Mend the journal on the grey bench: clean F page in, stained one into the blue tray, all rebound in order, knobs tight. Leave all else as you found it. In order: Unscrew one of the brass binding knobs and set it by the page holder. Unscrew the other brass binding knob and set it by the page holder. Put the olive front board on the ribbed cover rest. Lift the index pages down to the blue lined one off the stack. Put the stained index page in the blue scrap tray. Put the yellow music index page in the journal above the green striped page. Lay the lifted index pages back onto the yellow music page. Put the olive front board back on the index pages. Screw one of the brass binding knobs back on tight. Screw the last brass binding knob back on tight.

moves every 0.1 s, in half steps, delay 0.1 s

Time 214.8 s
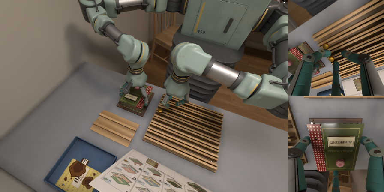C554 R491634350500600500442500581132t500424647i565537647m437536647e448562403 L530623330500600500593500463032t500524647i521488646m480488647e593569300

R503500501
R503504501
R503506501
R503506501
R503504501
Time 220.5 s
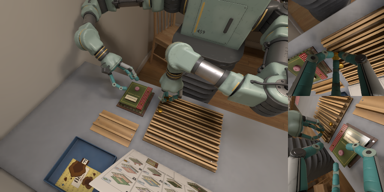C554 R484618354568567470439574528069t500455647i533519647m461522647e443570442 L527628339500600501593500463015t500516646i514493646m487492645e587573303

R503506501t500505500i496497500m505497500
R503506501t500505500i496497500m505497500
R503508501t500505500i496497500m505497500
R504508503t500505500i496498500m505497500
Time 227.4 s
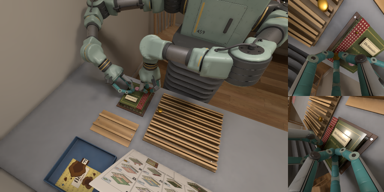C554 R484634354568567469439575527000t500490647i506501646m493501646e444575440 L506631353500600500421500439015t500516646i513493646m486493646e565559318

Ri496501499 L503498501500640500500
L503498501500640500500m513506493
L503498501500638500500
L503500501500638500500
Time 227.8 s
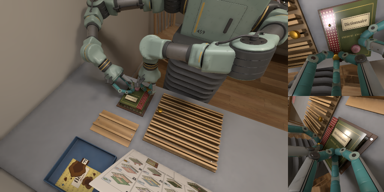C554 R484634354568567469439575527000t500489646i506501645m494501646e444575440 L505631353500600500400500509015t500516646i514493646m486493646e565554319

L503498501500638500500
L504498498500640500500
L502498499500640500500
Rm504501498 L503498501500640500500
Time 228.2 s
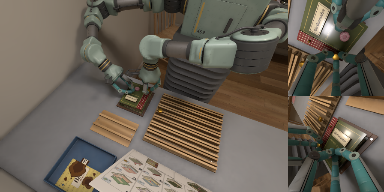C554 R484634354568567469439575527000t500489646i506501646m494501646e444575440 L506631353500600500449500586015t500516646i514493646m486493646e564550320

L503498501500638500500
L503498501500640500500
R504502503 L503498501498640501500
L503498501498640501500
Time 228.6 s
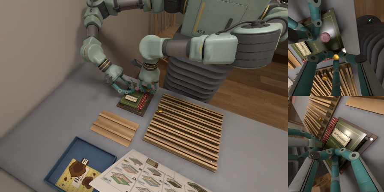C554 R484634354568567469439575527000t500489646i506501646m493501646e444575440 L505631353500600500521500598015t500516646i514493646m486493646e564547321

Rm504501499 L503498501500634500500e497498504
L503498501500596500500
L503498501500550500500
Ri497502499
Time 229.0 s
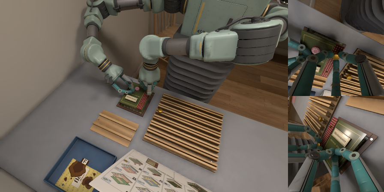C554 R484634354568567469439575527000t500489646i506501646m493501646e444575440 L505631353500600500589500545015t500516646i514493646m486493646e563546322

hold
hold
L503498501500454500500t500495498i494505497m507503497
L503496501500406500500t500499500i499500500m501500500
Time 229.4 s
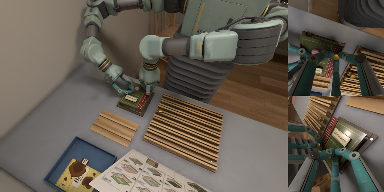C554 R484634354568567469439575527000t500490646i506501645m493501646e444575440 L505631353500600500592500540015t500516646i514493646m486493646e563546322

L503496501500370500500t500501500i501499500m499500500
L503496501500362500500t500503500i502498500m497500500
L502496499500360500500t500504499i502498499m497499499
L502496499501360502500
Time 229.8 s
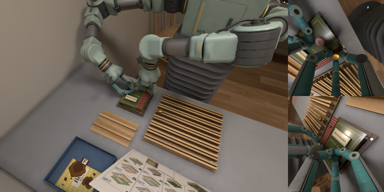C554 R484634354568567469439575527000t500490646i506501645m494501646e444575440 L506631353500600500550500587019t500517646i516492647m485491646e563547322

L503498501500360500500t500502500i502498500m498499500e504524491
L503498501500362500500m498499501
L503498501500362500500t500501501m498499501
Ri497501499 L503498501498362501500t500501501
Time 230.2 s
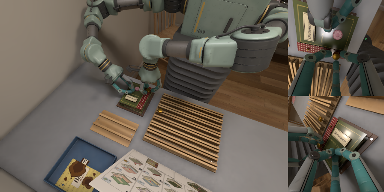C554 R484634354568567469439575527000t500490646i506501645m494501646e444575440 L506631353500600500468500595025t500521646i518490646m483490646e564550320

L503498501498360501500
Rm503501499 L503498501500360500500
L503498501501360502500m499499500
L503496501501362502500
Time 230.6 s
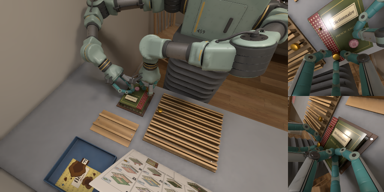C554 R484634354568567469439575527000t500490646i506501645m494501646e444575440 L506631353500600500404500528027t500522647i519490646m482490646e564553319

L503498501500362500500
L503498501500362500500
L503498501500360500500e499534498
L503498501500360500500
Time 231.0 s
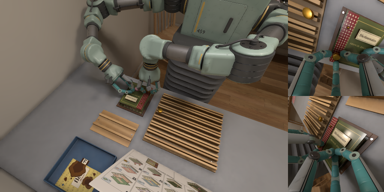C554 R484634354568567469439575527000t500490646i506501645m493501646e444575440 L506631353500600500415500447027t500522647i519490646m481489646e565557318

L503498501500360500500
L503498501500362500500
L503498501500362500500
L503498501500362500500
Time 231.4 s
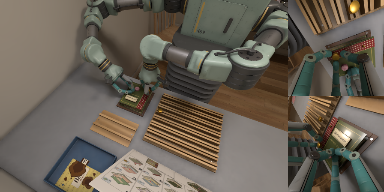C554 R484634354568567469439575527000t500490646i506501645m493501646e444575440 L506631353500600500484500401027t500522647i519490646m481489646e566562318

L503496501500360500500
L503498501500360500500
L501496502500360500500e502542504
L503498501500368500500
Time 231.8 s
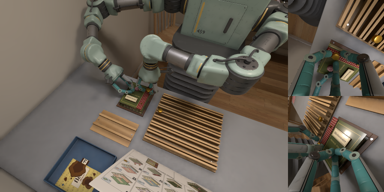C554 R484634354568567469439575527000t500490646i506501645m493501646e444575440 L506631353500600500563500423027t500522647i519490646m481489646e566568318

L503500501500408500500
L503502501498454501500t500496500i497501500m503502500
Lt500495500i496502500m504502500
L503500501t500495500
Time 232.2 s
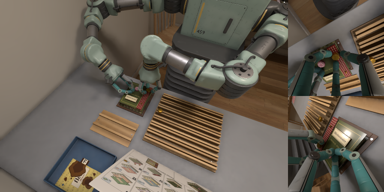C554 R484634354568567469439575527000t500490646i506501645m493501646e444575440 L506631353500600500593500464025t500520647i518490646m482489646e566574318

Lt500495500i496502500m504502500
Lt500495500i499501500m504502500
Lt500500499i501500500m504502500
Lt500497498i496502498m503502498
Lt500493496i490506495m508505495
L501498502500508500500t500491497i489506495m508505495
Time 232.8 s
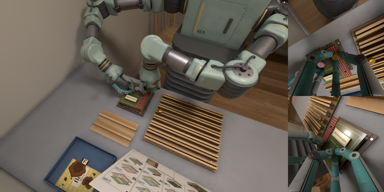C554 R484634354568567469439574527000t500490646i506501645m493501645e444575440 L506631353500600499593500464019t500516647i516491647m485491647e566574318

L503498501500546500500t500492497
L503498501500592500500
L503498501500626500500i492506496
Ri498501499 L503498501500638500500
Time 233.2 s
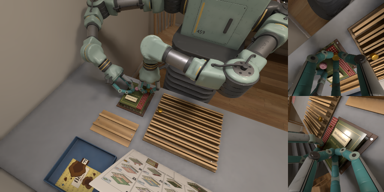C554 R484634354568567469439575527000t500490646i506501645m493501645e444575440 L506632353500600499582500443016t500515647i514491646m486492646e566572318

L503498501500638500500t500491496i490507495m510505495
L503498501500638500500t500490495i489507494m511506494
L503498501500638500500t500489495i488508493m513507493
L503498501500640500500
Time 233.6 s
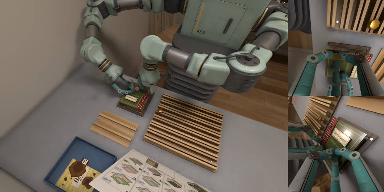C554 R484634354568567469439575527000t500490646i507501645m494501645e444575440 L506632353500600500513500401016t500515647i514492646m486492646e566565317

L503498501500640500500
L503498501500640500500e496478505
L503496501499640498500
L503498501499638498500
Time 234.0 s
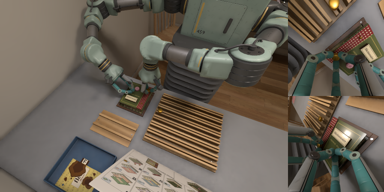C554 R484634354568567469439575527000t500490646i507501645m494501645e444575440 L505632353499600500434500425015t500515647i514492646m486492646e565559318

Ri497501499 L503498501500638500500
L503498501500638500500
L504496500500640500500
L504498500500640500500
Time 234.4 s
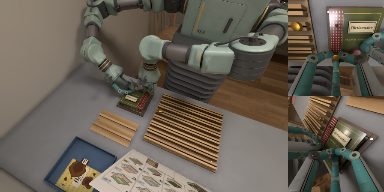C554 R484634354568567469439575527000t500490646i507501645m494501645e444575440 L505632353500600500400500500015t500515647i514492646m486492646e565555319

L504498500500640500500
L504498500500638500500
L504498498500638500500
L504498498500638500500
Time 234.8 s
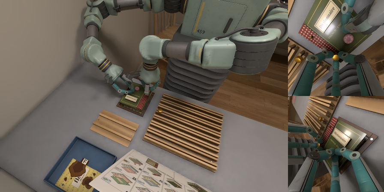C554 R484634354568567469439575527000t500490646i507501645m494501645e444575440 L505632353500600500434500575015t500515647i514492646m486492646e564551320

L504498498500640500500e497496504
L502498499498640501500
Rm502502499 L502498499498640501500
Rt500503498 L502498499498638501500
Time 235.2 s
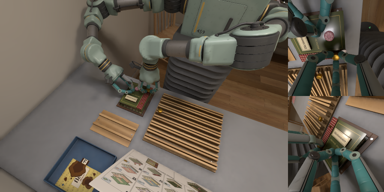C554 R484634354568567469439575527000t500490646i507501645m494501645e444575440 L505632353500600500513500599015t500515647i514492646m486492646e564549321

L504498498500640500500
L502498499500632500500
L502498499500592500500
L503496501500546500500
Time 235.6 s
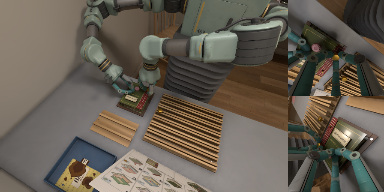C554 R484634354568567469439575527000t500489646i506501645m493501645e444575440 L506632353500600500582500557015t500515647i514492646m486492646e563546322

hold
Rt500503499
hold
L503498501498492501500t500491496i491506496m508505496
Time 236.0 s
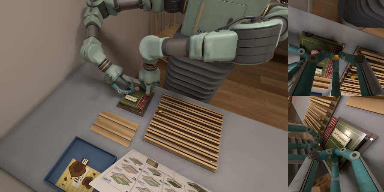C554 R484634354568567469439575527000t500489646i506501645m493501645e444575440 L506632353500600500592500539015t500515647i514492646m486492646e563546322

L503496501498454501500t500497499i497502499m503502499
L502494499500408500500t500501500i501500500m499500500
Rm503501500 L502494499500374500500t500502500i501499500m498499500
L502494499501362502500t500503499i502498499m497499499
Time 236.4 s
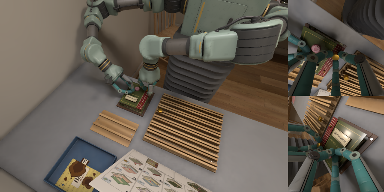C554 R484634354568567469439574527000t500489646i506501645m493501645e444575440 L506632353500600499581500559017t500516647i515492647m486491646e563546322

Rm503501499 L503496501501362502500t500504500i503497500m496498500
Ri496501499 L503496501501362502500t500503500m497499500
L504498503500362500500t500503500i501499500m499500500e500522496
L503498501500360500500m499500501
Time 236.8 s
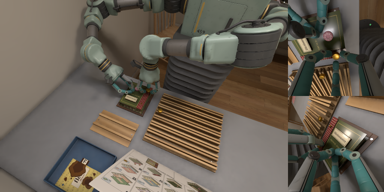C554 R484634354568567469439574527000t500489646i506501645m493501645e444575440 L505631353500600500499500600025t500520647i518490646m482489646e564547321

L503498501500360500500i500499500
L503498501500360500500
L503498501500360500500m499500500
L503498501500360500500i501500500
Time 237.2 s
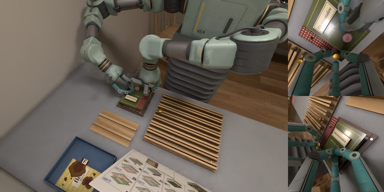C554 R484634354568567469439574527000t500489646i506501645m493501645e444575440 L506631353500600500424500565027t500522647i518489646m481489647e564551320

L503498501500362500500
L503498501500362500500e502530495
Rm504501499 L503496501498362501500
L503498501498360501500
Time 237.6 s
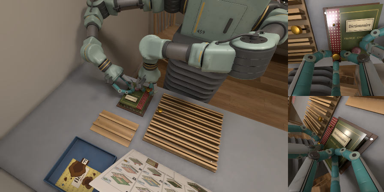C554 R484634354568567469439575527000t500489646i506501645m493501645e444575440 L505631353500600500401500487028t500522647i519489646m481489646e565554319

L503498501498360501500
L503498501501360502500
L503498501501362502500
L503498501501362502500
